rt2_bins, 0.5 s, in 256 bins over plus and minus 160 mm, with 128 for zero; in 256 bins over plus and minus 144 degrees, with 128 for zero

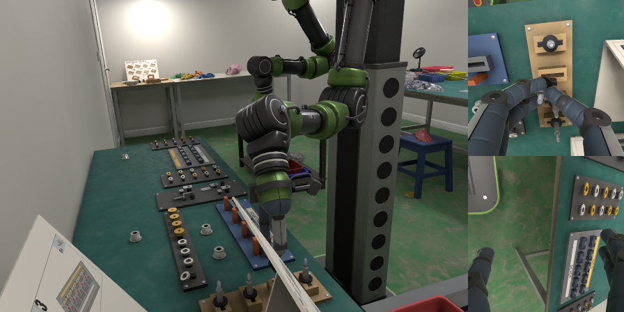R 225 -200 122, 47 6 -88, 87 12 47, 126, tips 0 -75 146, 12 74 147, -12 74 147. L 475 513 87, -1 0 -100, 22 98 0, 0, tips 0 8 145, 12 -9 147, -12 -9 147. Base. Camera 706 1007 450, -30 -90 -31, -94 33 -6

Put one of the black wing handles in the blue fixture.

0 128 128 128 128 128 128 0 128 128 128 128 128 128 128 128 128 116 36 140 128 128 128 255 128 128 128 128 128 128 128 128 128 128 128 128
